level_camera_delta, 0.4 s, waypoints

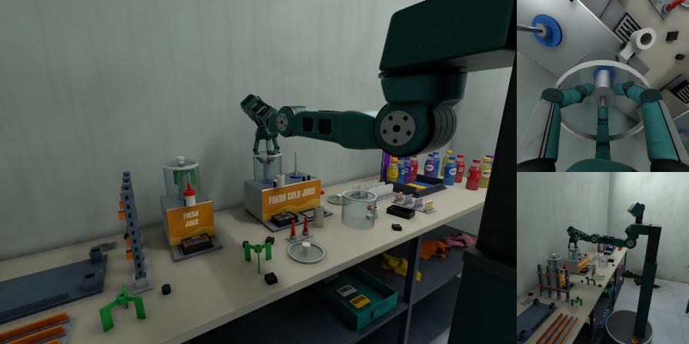R 32 202 1012, 2 100 2, -80 3 -60, 32, tips 0 -24 152, 21 12 152, -21 12 152. Base. Camera 452, -1 24 97, 100 4 0

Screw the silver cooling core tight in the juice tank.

R500497500500500500504t500497500i502501500m498502500
